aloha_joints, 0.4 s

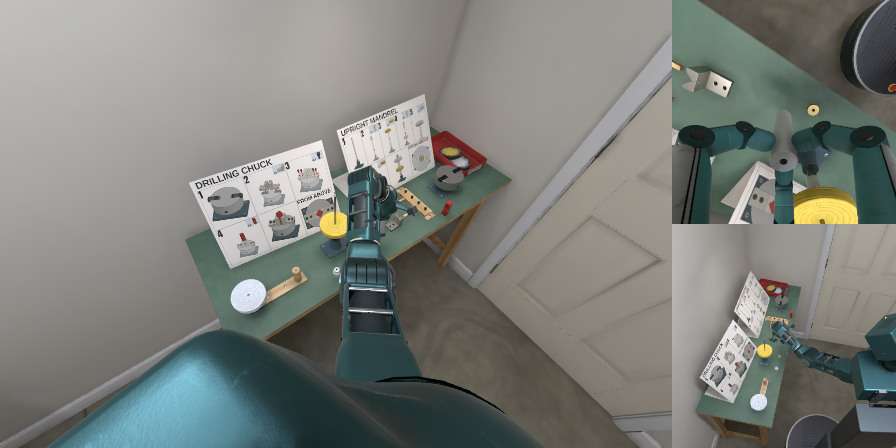R joints -43 45 52 -32 -71 -126, 542 352 123, 1 0 -100, -99 14 -1, 18, tips 0 -18 135, 15 9 135, -15 9 135. Torso joints 717. Base. Head 46 52. Camera 82 54 825, 42 44 -79, 72 -69 0
[-0.749, 0.789, 0.902, -0.559, -1.246, -2.192, 0.12, 0.000, -0.018, 0.135, 0.015, 0.009, 0.135, -0.015, 0.009, 0.135, 0.717, 0.000, 0.000, 0.000, 0.806, 0.913]

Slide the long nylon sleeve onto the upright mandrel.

[-0.814, 0.857, 1.150, -0.525, -1.528, -2.361, 0.03, 0.000, -0.013, 0.132, 0.006, 0.004, 0.130, -0.006, 0.004, 0.130, 0.717, 0.000, 0.000, 0.000, 0.806, 0.913]
